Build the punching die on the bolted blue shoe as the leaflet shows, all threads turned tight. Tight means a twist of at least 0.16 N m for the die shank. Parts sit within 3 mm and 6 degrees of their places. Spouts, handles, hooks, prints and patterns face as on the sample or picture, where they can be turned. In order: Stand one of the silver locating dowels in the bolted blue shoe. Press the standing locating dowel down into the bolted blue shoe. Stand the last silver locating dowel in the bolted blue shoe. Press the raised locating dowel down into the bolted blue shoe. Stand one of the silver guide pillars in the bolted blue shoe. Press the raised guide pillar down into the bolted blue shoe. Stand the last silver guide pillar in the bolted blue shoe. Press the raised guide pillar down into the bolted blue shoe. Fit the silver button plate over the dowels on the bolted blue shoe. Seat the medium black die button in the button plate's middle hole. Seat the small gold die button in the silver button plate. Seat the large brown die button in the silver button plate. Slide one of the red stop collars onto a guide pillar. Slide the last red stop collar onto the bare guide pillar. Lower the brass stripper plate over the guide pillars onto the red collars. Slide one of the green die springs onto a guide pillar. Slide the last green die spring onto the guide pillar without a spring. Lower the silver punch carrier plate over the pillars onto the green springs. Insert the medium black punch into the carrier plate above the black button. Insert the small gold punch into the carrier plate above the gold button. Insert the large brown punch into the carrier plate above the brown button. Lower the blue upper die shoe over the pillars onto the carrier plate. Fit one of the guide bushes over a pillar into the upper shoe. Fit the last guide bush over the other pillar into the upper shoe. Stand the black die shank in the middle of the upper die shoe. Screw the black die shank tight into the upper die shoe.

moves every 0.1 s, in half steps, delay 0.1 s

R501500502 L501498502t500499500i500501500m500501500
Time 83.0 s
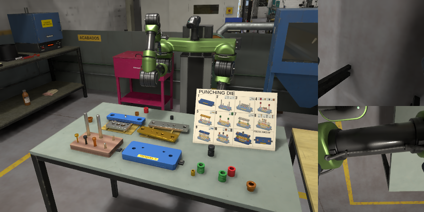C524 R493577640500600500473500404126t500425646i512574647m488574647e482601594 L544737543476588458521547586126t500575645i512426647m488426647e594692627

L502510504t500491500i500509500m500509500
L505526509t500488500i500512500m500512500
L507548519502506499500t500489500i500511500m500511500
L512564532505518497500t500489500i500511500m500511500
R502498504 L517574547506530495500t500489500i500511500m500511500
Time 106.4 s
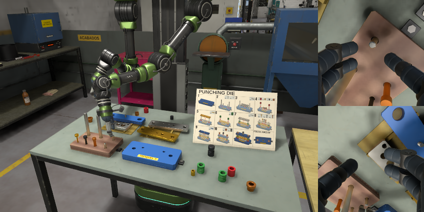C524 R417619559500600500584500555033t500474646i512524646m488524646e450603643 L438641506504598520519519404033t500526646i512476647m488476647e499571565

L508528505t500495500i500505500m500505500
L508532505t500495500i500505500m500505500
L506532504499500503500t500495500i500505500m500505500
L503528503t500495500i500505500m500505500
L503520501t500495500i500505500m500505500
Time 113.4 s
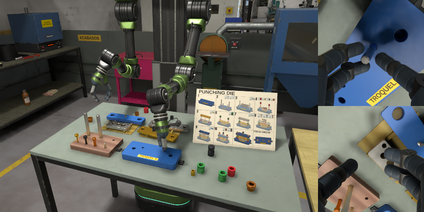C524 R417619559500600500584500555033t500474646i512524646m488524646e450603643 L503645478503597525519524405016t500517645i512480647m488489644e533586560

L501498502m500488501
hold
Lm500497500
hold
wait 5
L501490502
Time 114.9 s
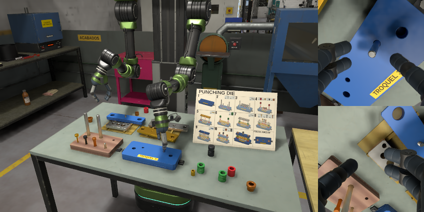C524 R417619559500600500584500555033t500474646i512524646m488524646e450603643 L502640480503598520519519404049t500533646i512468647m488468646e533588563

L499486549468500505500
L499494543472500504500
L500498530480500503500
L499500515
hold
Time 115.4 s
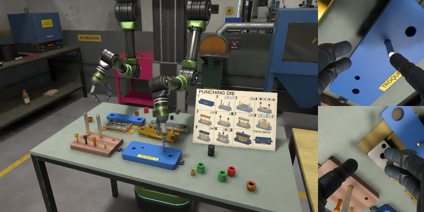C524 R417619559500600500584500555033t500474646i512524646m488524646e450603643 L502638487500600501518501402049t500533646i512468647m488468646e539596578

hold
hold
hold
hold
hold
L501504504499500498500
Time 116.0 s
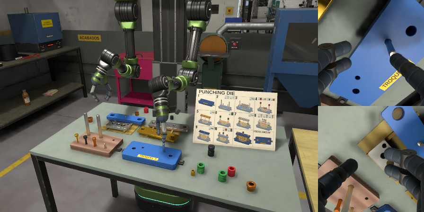C524 R417619559500600500584500555033t500474646i512524646m488524646e450603643 L502638487500600500518500402049t500533646i512468647m488468646e539597580

L501508504
L499512504
L499512504
L501514504
L503516503
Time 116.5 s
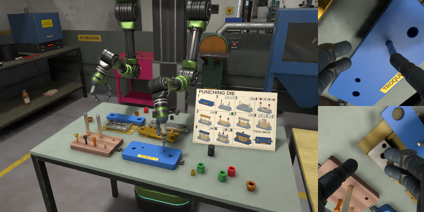C524 R417619559500600500584500555033t500474646i512524646m488524646e450603643 L502639488501600500518500402048t500533646i512468647m488468646e539597580

L504520505t500501500
L504524505
L504524505
hold
L503520508t500497501
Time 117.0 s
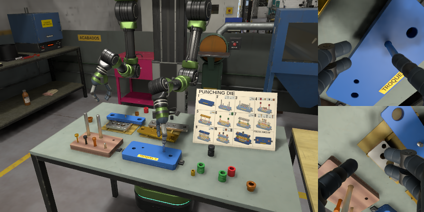C524 R417619559500600500584500555033t500474646i512524646m488524646e450603643 L502640487501600498518498402052t500536645i512468647m488468646e539597581

hold
Lt500494501
Lt500493501
Lt500492500
L502520510t500491500
L502522512t500490500
L501526515t500489500
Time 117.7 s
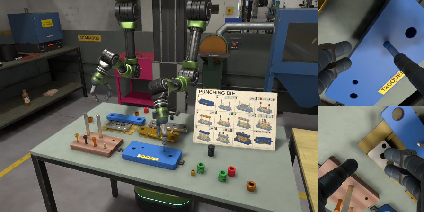C524 R417619559500600500584500555033t500474646i512524646m488524646e450603643 L502641487501600497518496402054t500538646i512468647m488468646e540597581

L501530515t500488500
hold
Lt500486499
hold
L502530512t500485499
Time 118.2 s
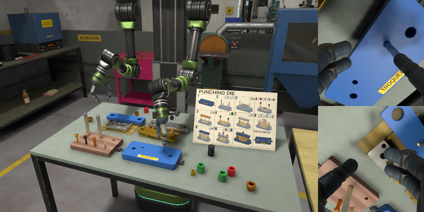C524 R417619559500600500584500555033t500474646i512524646m488524646e450603643 L502641487501600495518495402053t500538646i512468647m488468646e540598582

Lt500486499
Lt500489500
Lt500496501
Lt500500502
L503526509t500503502
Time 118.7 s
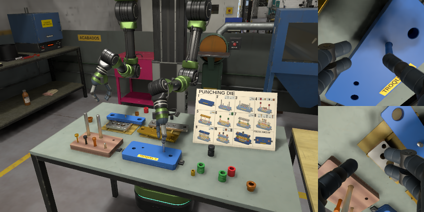C524 R417619559500600500584500555033t500474646i512524646m488524646e449603643 L502642488501600496518496402039t500523644i512468647m488468646e540598582

L503530509t500506503
Lt500508503
Lt500510503
Lt500512503
Lt500513503
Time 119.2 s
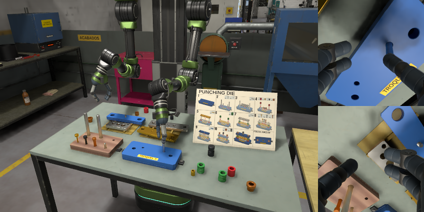C524 R417619559500600500584500555033t500474646i512524646m488524646e449603643 L502642488501600496518496402040t500524644i512468647m488468646e540597582

Lt500514504
Lt500514504
Lt500514503
hold
L504528505
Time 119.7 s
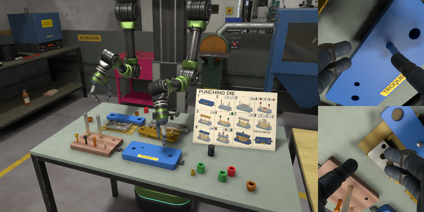C524 R417619559500600500584500555033t500474646i512524646m488524646e449603643 L502642488501600496518496402050t500535646i512468647m488468646e540598582

L504530501
L506532498t500506502
Lt500505502
hold
hold
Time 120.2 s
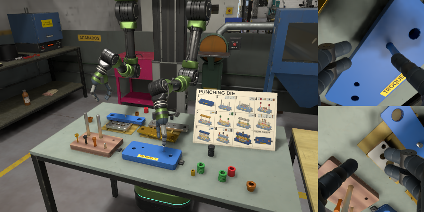C524 R417619560500600500584500555033t500474646i512524646m488524646e449603643 L502642488501600496518495402050t500534646i512468647m488468646e540598582

hold
L505534502
L505538502
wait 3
L503540503
L503542503t500508501
hold
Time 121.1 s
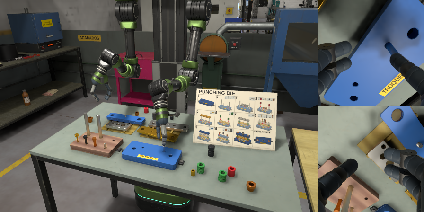C524 R417619560500600500584500555033t500474646i512524646m488524646e449603643 L502642487501600495518494402048t500533646i512468647m488468646e540598582

hold
hold
hold
L507542506t500504503
L507544506
Lt500503503
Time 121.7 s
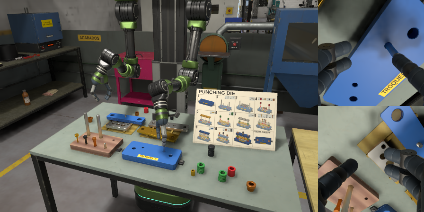C524 R417619560500600500584500555033t500474646i512524646m488524646e450603643 L502643487501600494518494402051t500536645i512468647m488468646e540598582

hold
Lt500503503
Lt500502503
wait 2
L505538507t500502502
L505530507
L504528505t500501502
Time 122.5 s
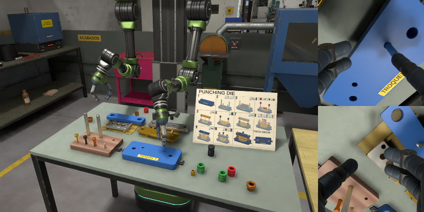C524 R417619560500600500584500555033t500474646i512524646m488524646e449603643 L502643487501600493518493402051t500535646i512468647m488468646e540598582

hold
hold
L505530507t500500501
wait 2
L503528509
L502528512
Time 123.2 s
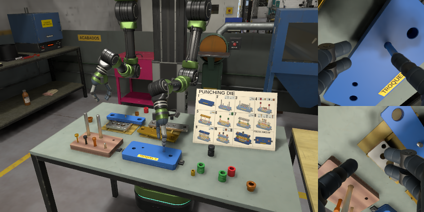C524 R417619559500600500584500555033t500474646i512524646m488524646e449603643 L502642487501600495518495402050t500535646i512468647m488468646e540598582

L502530512t500499501
L502532512
L504536511t500497500
L503538509
L503538509t500496500
Lt500495501
